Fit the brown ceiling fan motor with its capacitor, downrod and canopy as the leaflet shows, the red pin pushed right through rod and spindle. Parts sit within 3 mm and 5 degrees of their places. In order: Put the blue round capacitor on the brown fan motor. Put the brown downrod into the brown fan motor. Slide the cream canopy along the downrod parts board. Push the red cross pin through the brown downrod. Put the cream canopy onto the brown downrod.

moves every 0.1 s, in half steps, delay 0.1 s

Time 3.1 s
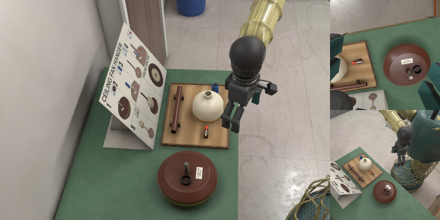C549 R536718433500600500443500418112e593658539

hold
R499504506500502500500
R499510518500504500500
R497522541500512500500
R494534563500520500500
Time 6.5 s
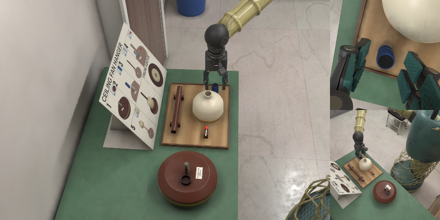C549 R527778524500600500400500508052e624687587

R500510497
R500504500
R500502500
R500500500500500500460
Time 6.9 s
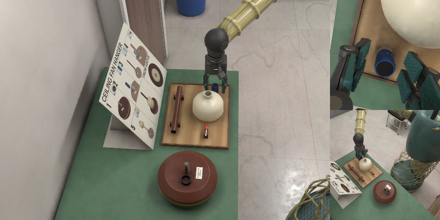C549 R526781524500600500400500508052e623689587

R499500498502500499460
R499500498502500499460
hold
hold
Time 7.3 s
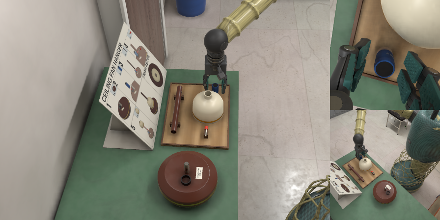C549 R526781523501600500400501508052e623689587

hold
R500500500500500500460
R500500500500500500476
hold
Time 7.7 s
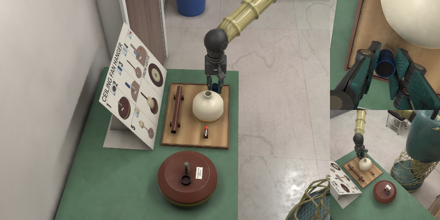C549 R526781524501600500400500508024e623689587

hold
R502484499
R500466497
R498438491e508478497
R495416481500502500500
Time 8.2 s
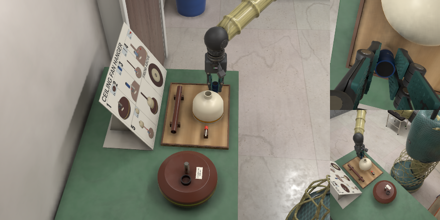C549 R526778524500600500400500508024e624687587

R489398463
R483392442
R475398423
R472412410
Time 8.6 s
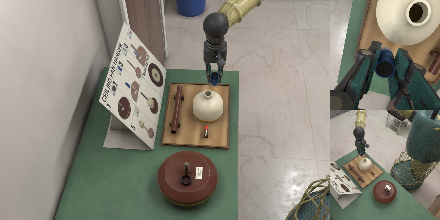C549 R524757516500600500400500509024e623677582

R471426401
R468434395498502501500
R468442388
R467452386
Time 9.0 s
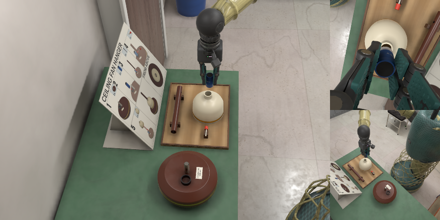C549 R518739495500600500400500510024e612667568

R463462382
R463470382500502500500
R465478378
R465486378
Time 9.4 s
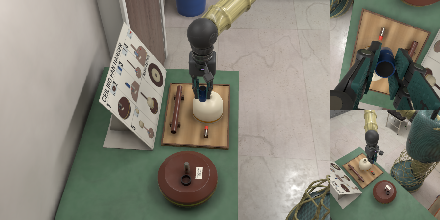C549 R510731469501600500401501511024e598662550

R464498376
R462510377
R464526380500502503500
R465540385
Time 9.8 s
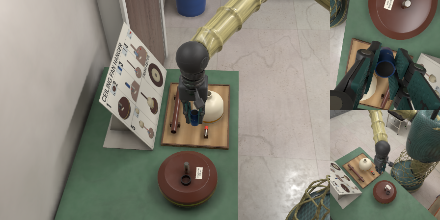C549 R503729445501600501401501511024e585661528

R468560395
R472578410498500501500
R480588439
R487588464498502501500
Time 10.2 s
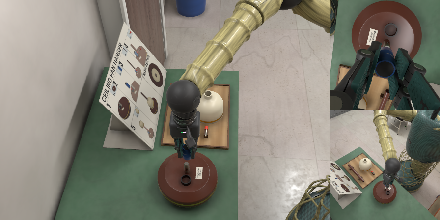C549 R495742419501600501401501512024e574669509

R495566484
R499540496
R500520500
R500508503
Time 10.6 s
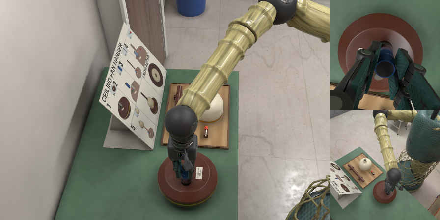C549 R494756413501600500401501513024e569676504

hold
hold
hold
R500502500
R502504499
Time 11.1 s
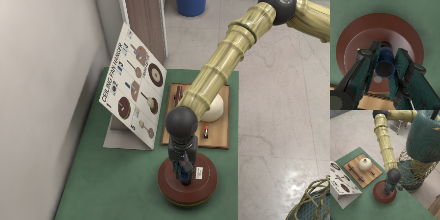C549 R494758413500600500401500513024e569677505

R503506500
R503508500
R502508499
R500510500
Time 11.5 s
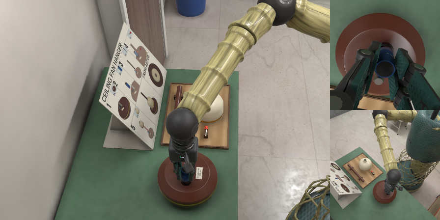C549 R494759413500600500401500513024e569677505

R500510500
R500510500
R502510499
R502496499
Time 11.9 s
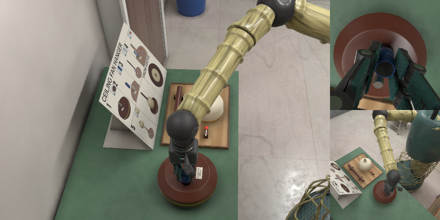C549 R494761413500600500401500513024e568678505

R500490500
hold
hold
hold
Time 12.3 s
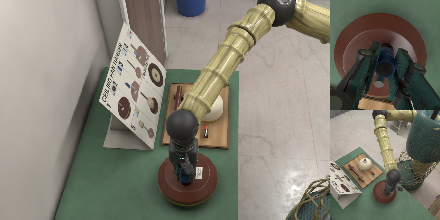C549 R494761413500600500401500513024e569678505

hold
R502496499
R500494500
R500492500
R500492500
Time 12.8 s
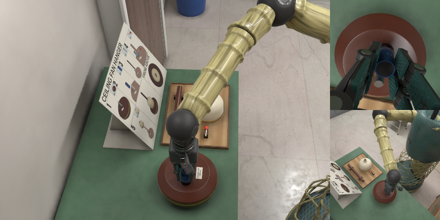C549 R494760413500600500401500513024e569678505

R500496500503500500500
R500498500
R502500499500500500500
hold
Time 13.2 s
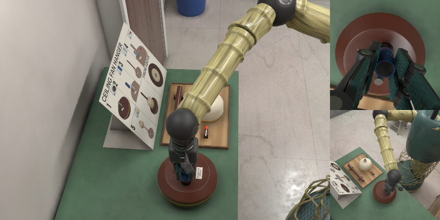C549 R494759413500600501401500513024e569677504

hold
hold
R500502500
R500506500
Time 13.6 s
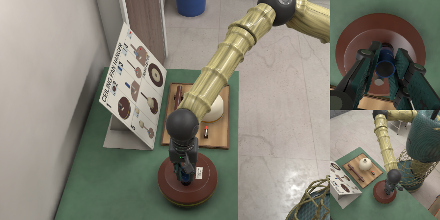C549 R494759413500600501401500513024e569677504

R500510500
R500510500
R500510500
R500510500
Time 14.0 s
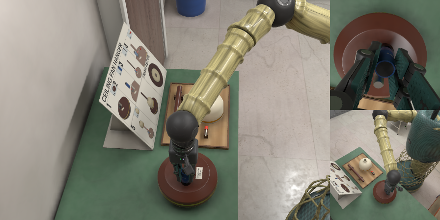C549 R494761413500600501401500513024e568678504

R502510499
R502510499
R500510500
hold
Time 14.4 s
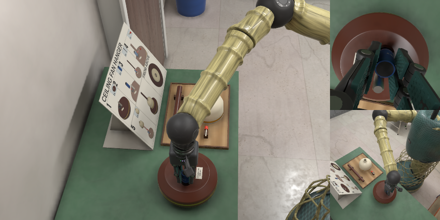C549 R494764413500600501401500513024e568679504

hold
R500500500
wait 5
R500500500500500500522
hold
hold
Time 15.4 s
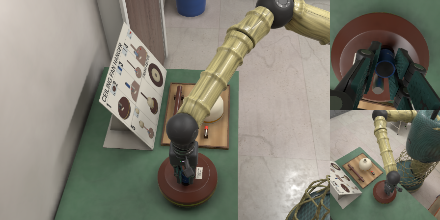C549 R494764413500600501401500513029e568680505

hold
hold
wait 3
R502486499
R500472500
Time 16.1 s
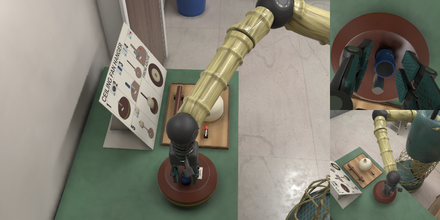C549 R494764413500600501401500513046e568680505

R499458506501500502500
R500452516
R499460547501500502500
R496478582501500504500
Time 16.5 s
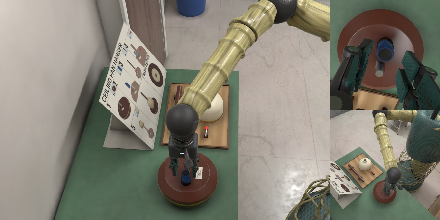C549 R494756415500600501401499513046e570676506

R493500607499500506500
R494514619499500506497
R496522621501500507500
R494526619502500506495
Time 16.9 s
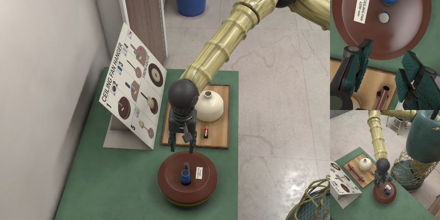C549 R493755436496600501401495513046e576674523

R495528616502500506500e535506577
R492532616502500506500e535510574
R495534616502500506500e537514573
R495536616501500507500e538518572
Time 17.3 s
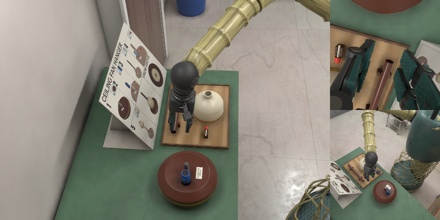C549 R491761462490600502401490512041e583676541

R493538615501500507500
R494540612501500504500
R494538599501500504500
R496534582501500504500
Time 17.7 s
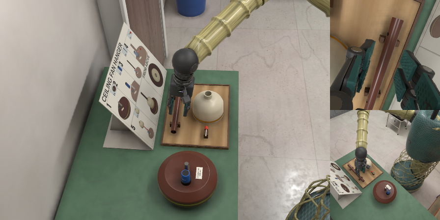C549 R490771490486599502402485512041e592681556

R498524555501500504500
R498516530
R497508512
R498504504
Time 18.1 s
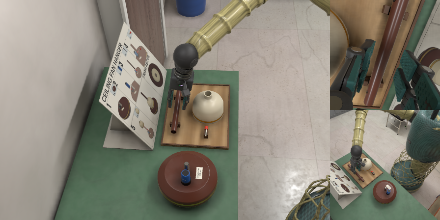C549 R489775501483599502402483512041e596685563

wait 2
R500498500
hold
R500500500
R499510498
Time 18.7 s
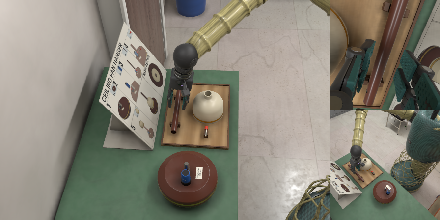C549 R489776502483599502402483512041e596685563

R497520500
R496534501
R494542499
R496536498
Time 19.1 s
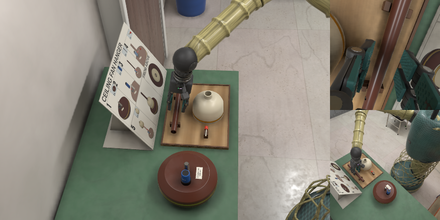C549 R488780502483599502402483512041e595688563

R497522500
R500510500
R500504500
hold
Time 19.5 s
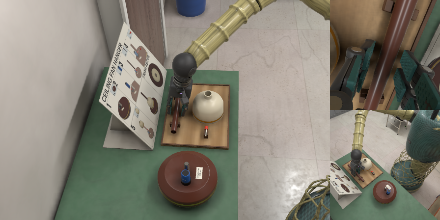C549 R488786501483599502402483512041e593691563

R500500500501500502460
hold
hold
hold
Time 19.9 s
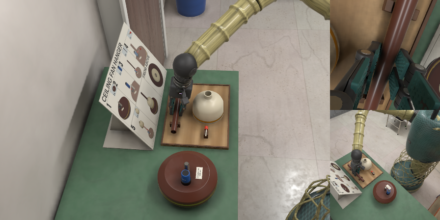C549 R488786502483598503402482512021e593690563

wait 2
R500488500
R503472498501498502500
R505456491508492507500
R507444479514484514500
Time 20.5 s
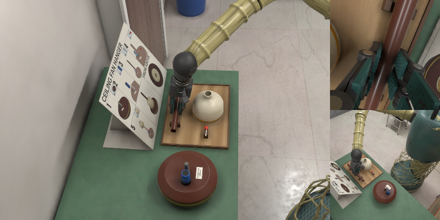C549 R488783502482598503402482511021e594689563

R506436462523474523500
R506432449529468528500
R507432444531466529500
R505434442532466531500
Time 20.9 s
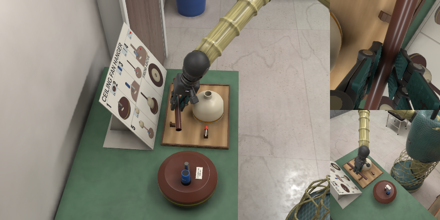C549 R489770494465593514406466490021e596675558

R507436441532466531500
R506436437531466529500
R505438435531466529500
R506438437532466531500e506454459
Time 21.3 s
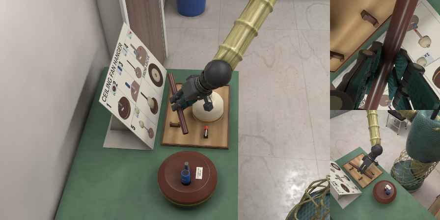C549 R490756481441577522423453457021e599659548

R507440434532466531500
R507442431529466531500
R507446431529466531500
R507448428532464531500
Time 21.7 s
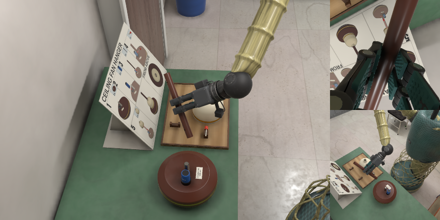C549 R491744467420556520449451429021e600650539

R507452428532466531500
R508456425530466532500e491486466
R508462420530466532500e488492469
R508466420532466531500e486492463
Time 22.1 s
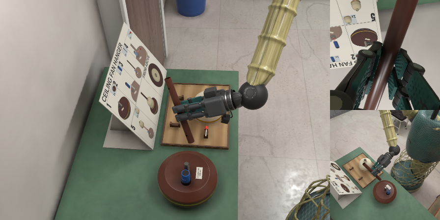C549 R493733451405532507481463409021e599644530

R510476416532466531500
R512488415529466531500
R509504427525470526500
R506516439523474523500
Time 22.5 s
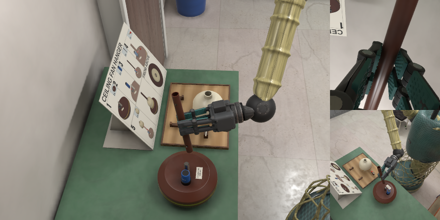C549 R495728432401510487512485402021e595643521

R505518461515482516500
R503514478509490508500
R501508489
R502504496501498502500
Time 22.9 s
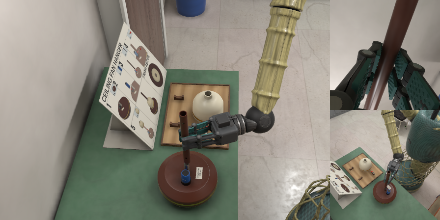C549 R496731423403501474526499403021e591646515

hold
hold
R500498500
hold
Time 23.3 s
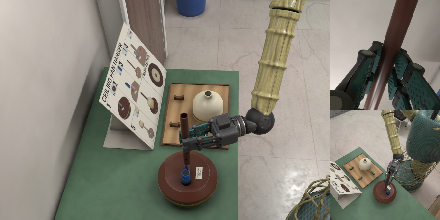C549 R496732422404500472528500404021e590646514

hold
R500502500500498500500
R497504500500496500500
R497508500498494501500
R498514501
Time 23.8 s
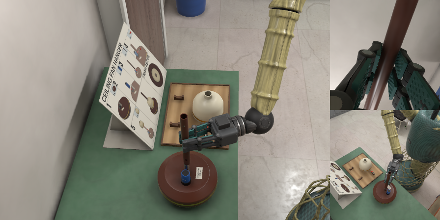C549 R496732422404500471529500404021e590647515

R501520502
R500526500
R502536499
R500544500e476534499
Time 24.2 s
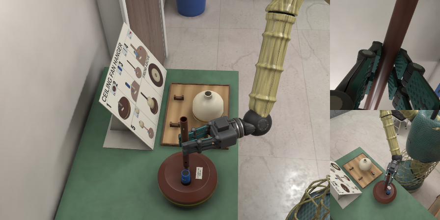C549 R496737422405500469531500405021e587650516

R500542500e477534500
R500534500e482526499
R500522500
R500510500
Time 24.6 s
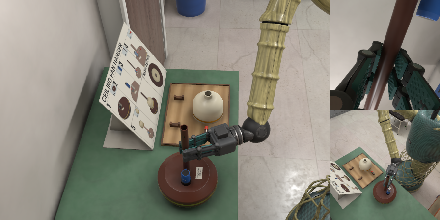C549 R496745422405499469531500405021e582657516

hold
hold
R500502500502500499521
hold
